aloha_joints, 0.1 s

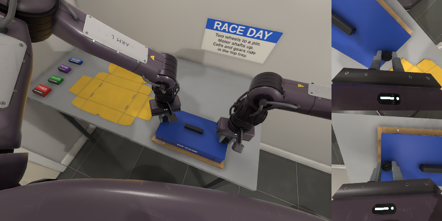R joints 89 52 -107 120 -75 -9 164, 379 -197 84, 0 0 -100, 13 99 0, 26. L joints 111 9 -134 101 -47 14 -162, 448 49 83, 0 0 -100, -33 94 0, 26. Torso joints 732. Base. Head 7 57. Camera 125 7 649, 54 7 -84, 12 -99 0
[1.946, 0.163, -2.332, 1.758, -0.823, 0.241, -2.833, 0.23, 1.556, 0.912, -1.859, 2.094, -1.313, -0.160, 2.869, 0.23, 0.732, 0.000, 0.000, 0.000, 0.121, 0.994]

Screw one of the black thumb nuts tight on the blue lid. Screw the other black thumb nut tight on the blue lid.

[1.947, 0.162, -2.331, 1.759, -0.825, 0.242, -2.832, 0.34, 1.556, 0.913, -1.859, 2.095, -1.313, -0.159, 2.869, 0.33, 0.732, 0.000, 0.000, 0.000, 0.120, 0.994]
